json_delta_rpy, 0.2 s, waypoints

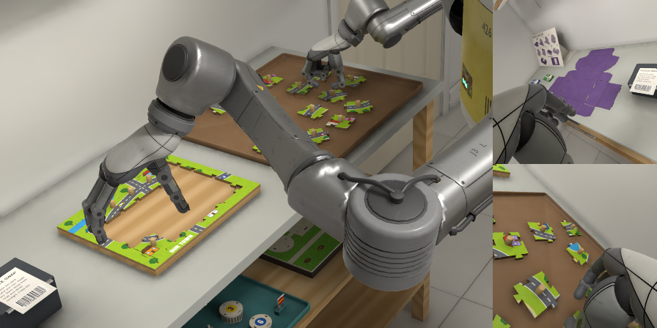R 291 -613 855, 0 1 -100, 89 -46 0, 14, tips 16 29 122, 18 73 123, 7 47 80, -11 43 71. L 694 222 1112, -1 0 -100, -97 -26 1, 104, tips 9 10 133, 25 -112 135, 6 -113 135, -11 -113 131. Base. Camera 570 1200 1764, -3 -85 -52, -99 9 -10

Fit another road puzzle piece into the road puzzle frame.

{"right": {"position": {"x": -37.9, "y": -46.6, "z": -0.3}, "rotation": {"roll": -0.3, "pitch": 0.4, "yaw": -1.0}, "thumb": {"thumb_x": 0.2, "thumb_y": -0.6, "thumb_z": 0.0}, "index": {"index_x": -0.3, "index_y": -0.4, "index_z": 0.9}, "middle": {"middle_x": 0.0, "middle_y": 0.1, "middle_z": 0.2}, "ring": {"ring_x": 0.0, "ring_y": 0.0, "ring_z": 0.1}}, "left": {"position": {"x": 0.0, "y": 0.7, "z": -0.4}, "rotation": {"roll": 0.2, "pitch": -0.1, "yaw": -0.3}}, "base": {"forward": 0.2, "left": 0.1, "turn_left": 0.0}}
